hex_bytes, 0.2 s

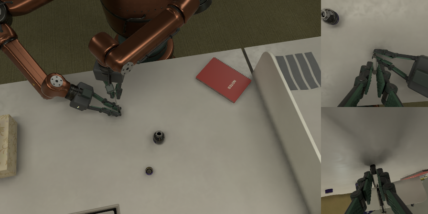R -172 1103 567, 82 56 -12, 15 -1 99, 14. L -155 963 567, 0 100 -1, -99 0 15, 11. Camera 1138, 1 88 47, 100 -2 0

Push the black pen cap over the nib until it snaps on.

800800800800800800EC78037FD82C800800800EEB
